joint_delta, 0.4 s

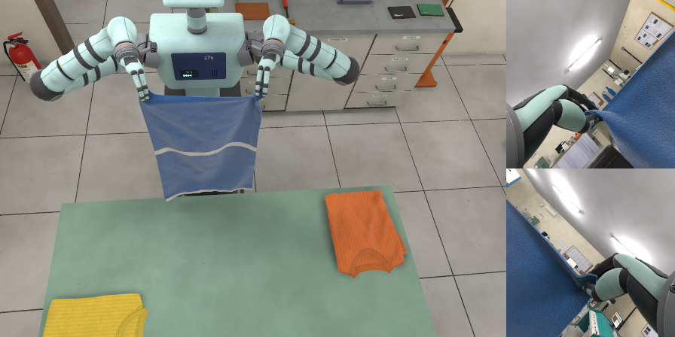R joints 82 66 -18 140 96 -117 105, 368 -140 1505, 68 18 -71, 68 18 71, 0, tips 14 38 102, 17 48 105, 6 48 105. L joints 74 74 -11 140 96 -106 96, 367 175 1507, 69 -18 -70, -68 18 -71, 0, tips 13 -38 102, 19 -51 106, 3 -44 103. Torso joints 422. Base. Camera 1040 46 2289, -48 10 -87, 9 99 6

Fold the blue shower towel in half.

R445478499503434523468501t504528483i499476487m499488494 L448475498504437522476500t505471480i496527486m501508495 B500500500
